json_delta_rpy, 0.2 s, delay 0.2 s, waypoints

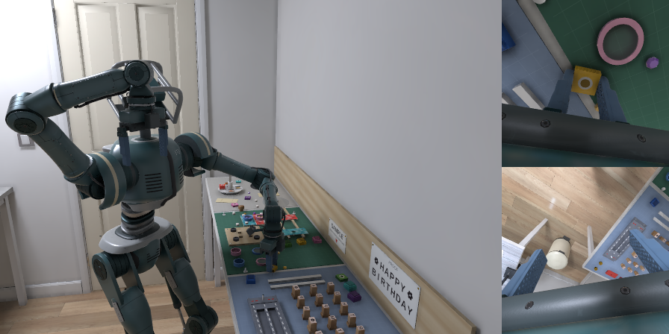R 332 -252 1313, 0 0 -100, 0 100 0, 110. L 453 187 816, 0 0 -100, -9 100 0, 31. Base. Camera 1089 -870 1551, -55 79 -27, 82 57 0

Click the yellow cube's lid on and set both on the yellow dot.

{"left": {"position": {"x": 1.0, "y": 11.6, "z": 33.1}, "rotation": {"roll": 0.0, "pitch": 0.0, "yaw": 0.5}, "grip": 0.00}, "base": {"forward": -0.1, "left": 0.1, "turn_left": 0.0}}
